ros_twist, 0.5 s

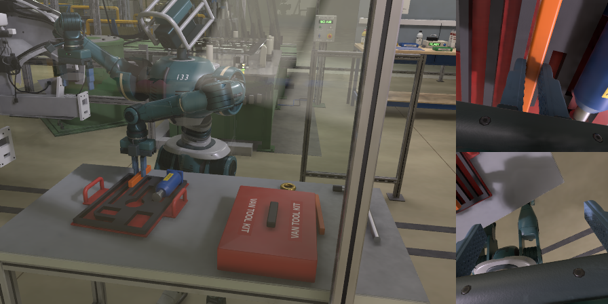R 350 -226 343, 0 0 -100, 0 -100 0, 110. L 369 39 70, 0 0 -100, -22 97 0, 15. Base. Camera 1366 865 641, -84 -41 -36, -45 89 2

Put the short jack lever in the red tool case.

right_twist: {linear: {x: 0.000, y: 0.000, z: 0.000}, angular: {x: 0.00, y: 0.00, z: 0.00}}
right_gripper: {position: 0.110}
left_twist: {linear: {x: 0.001, y: 0.000, z: -0.025}, angular: {x: 0.00, y: 0.00, z: -0.02}}
left_gripper: {position: 0.000}
cmd_vel: {linear: {x: 0.000, y: 0.000}, angular: {z: 0.000}}
